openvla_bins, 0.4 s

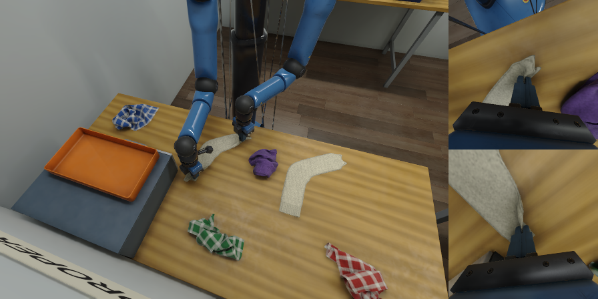R -129 110 969, 4 54 84, 67 61 -42, 3. L 88 -57 1065, 4 54 84, 66 62 -42, 3. Base. Camera 885, -4 -54 -84

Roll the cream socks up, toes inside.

128 119 112 123 128 130 4 128 119 113 124 124 130 3 128 128 128
